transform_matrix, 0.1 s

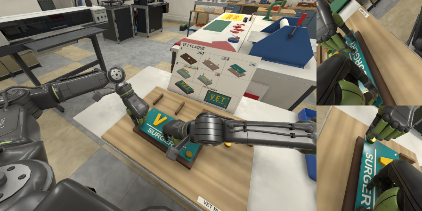R 350 94 71, 1 0 -100, 49 87 1, 19, tips 16 23 124, 15 71 125, 6 44 74, -10 40 66, -21 39 60. L 377 256 76, 0 0 -100, 24 97 0, 0, tips 20 -43 121, 18 -52 123, 7 -44 65, -10 -42 58, -21 -41 53. Base. Camera 91 34 530, 66 29 -70, 40 -92 0
right matrix: -0.874 0.486 0.012 0.350 0.486 0.874 0.002 0.094 -0.010 0.007 -1.000 0.071; gripper: 0.019; thumb: 0.016 0.023 0.124; index: 0.015 0.071 0.125; middle: 0.006 0.044 0.074; ring: -0.010 0.040 0.066; little: -0.021 0.039 0.060
left matrix: -0.971 0.239 -0.005 0.377 0.239 0.971 0.004 0.256 0.005 0.003 -1.000 0.076; gripper: 0.000; thumb: 0.020 -0.043 0.121; index: 0.018 -0.052 0.123; middle: 0.007 -0.044 0.065; ring: -0.010 -0.042 0.058; little: -0.021 -0.041 0.053
base: 0.000 0.000 0.000

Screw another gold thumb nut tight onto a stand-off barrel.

right matrix: -0.873 0.487 0.007 0.348 0.487 0.873 0.002 0.092 -0.005 0.005 -1.000 0.056; gripper: 0.022; thumb: 0.020 0.021 0.126; index: 0.016 0.069 0.125; middle: 0.006 0.044 0.075; ring: -0.010 0.040 0.067
left matrix: -0.973 0.229 0.007 0.384 0.229 0.973 0.005 0.256 -0.005 0.006 -1.000 0.075; gripper: 0.004; thumb: 0.015 -0.029 0.124; index: 0.015 -0.065 0.125; middle: 0.007 -0.044 0.071; ring: -0.010 -0.040 0.063; little: -0.021 -0.040 0.058
